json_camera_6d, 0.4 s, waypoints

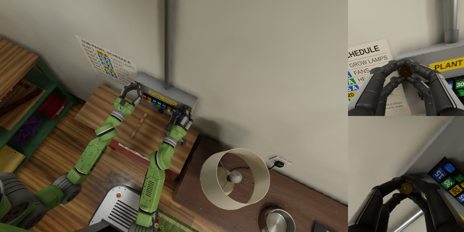R 56 -24 891, 45 -82 36, -69 -6 72, 0, tips 19 -4 146, 18 2 145, -18 5 146, -18 -2 144. L -176 -135 926, 45 -81 36, 85 52 10, 0, tips 19 4 145, 18 -8 147, -18 -6 145, -18 6 146. Base. Camera 1972, 4 -39 -92
{"right": {"position": [0.056, -0.024, 0.891], "rotation": [0.567, 0.573, 0.591, -0.691, -0.059, 0.721], "gripper": 0.000, "thumb": [0.019, -0.004, 0.146], "index": [0.018, 0.002, 0.145], "middle": [-0.018, 0.005, 0.146], "ring": [-0.018, -0.002, 0.144]}, "left": {"position": [-0.176, -0.135, 0.926], "rotation": [0.266, -0.267, -0.926, 0.850, 0.517, 0.095], "gripper": 0.000, "thumb": [0.019, 0.004, 0.145], "index": [0.018, -0.008, 0.147], "middle": [-0.018, -0.006, 0.145], "ring": [-0.018, 0.006, 0.146]}, "base": [0.000, 0.000, 0.000]}

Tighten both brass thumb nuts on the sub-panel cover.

{"right": {"position": [0.057, -0.023, 0.890], "rotation": [-0.197, 0.305, 0.932, -0.871, -0.491, -0.023], "gripper": 0.000, "thumb": [0.018, 0.026, 0.125], "index": [0.018, -0.034, 0.116], "middle": [-0.018, -0.036, 0.114], "ring": [-0.018, 0.034, 0.116]}, "left": {"position": [-0.176, -0.134, 0.927], "rotation": [0.837, 0.240, -0.492, 0.311, 0.530, 0.789], "gripper": 0.000, "thumb": [0.018, -0.025, 0.126], "index": [0.018, 0.036, 0.113], "middle": [-0.018, 0.033, 0.116], "ring": [-0.018, -0.036, 0.114]}, "base": [0.000, 0.000, 0.000]}
